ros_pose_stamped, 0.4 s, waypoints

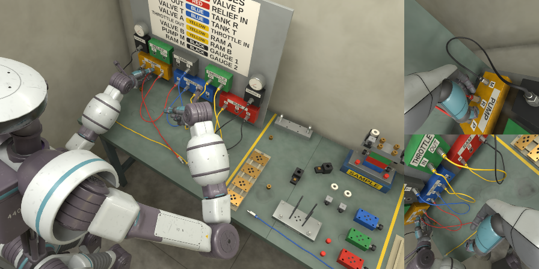R 594 -66 1027, -6 93 -35, 40 -30 -87, 16, tips 22 32 153, 23 83 155, 9 55 93. L 839 272 899, 97 -21 -12, 0 -50 87, 37, tips 21 -29 153, 34 -87 155, 9 -87 154. Base. Camera -68 -651 2067, 50 32 -80, 56 -83 2
right_pose: {position: {x: 0.5944, y: -0.0662, z: 1.0266}, orientation: {x: -0.802, y: -0.185, z: -0.091, w: 0.561}}
right_gripper: {position: 0.0165}
right_thumb: {thumb_x: 0.0216, thumb_y: 0.0322, thumb_z: 0.1533}
right_index: {index_x: 0.0227, index_y: 0.0834, index_z: 0.1550}
right_middle: {middle_x: 0.0087, middle_y: 0.0547, middle_z: 0.0933}
left_pose: {position: {x: 0.8386, y: 0.2717, z: 0.8991}, orientation: {x: 0.683, y: 0.307, z: 0.532, w: 0.395}}
left_gripper: {position: 0.0372}
left_thumb: {thumb_x: 0.0211, thumb_y: -0.0292, thumb_z: 0.1528}
left_index: {index_x: 0.0336, index_y: -0.0870, index_z: 0.1548}
left_middle: {middle_x: 0.0088, middle_y: -0.0866, middle_z: 0.1545}
base: {forward: 0.0000, left: 0.0000, turn_left: 0.000}

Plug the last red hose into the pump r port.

right_pose: {position: {x: 0.5943, y: -0.0662, z: 1.0264}, orientation: {x: -0.802, y: -0.185, z: -0.091, w: 0.561}}
right_thumb: {thumb_x: 0.0220, thumb_y: 0.0319, thumb_z: 0.1532}
right_index: {index_x: 0.0227, index_y: 0.0832, index_z: 0.1550}
right_middle: {middle_x: 0.0086, middle_y: 0.0546, middle_z: 0.0936}
left_pose: {position: {x: 0.8383, y: 0.2716, z: 0.8989}, orientation: {x: 0.683, y: 0.307, z: 0.532, w: 0.395}}
left_gripper: {position: 0.0286}
left_thumb: {thumb_x: 0.0211, thumb_y: -0.0329, thumb_z: 0.1529}
left_index: {index_x: 0.0336, index_y: -0.0806, index_z: 0.1548}
left_middle: {middle_x: 0.0088, middle_y: -0.0813, middle_z: 0.1545}
base: {forward: -0.0001, left: 0.0000, turn_left: 0.000}
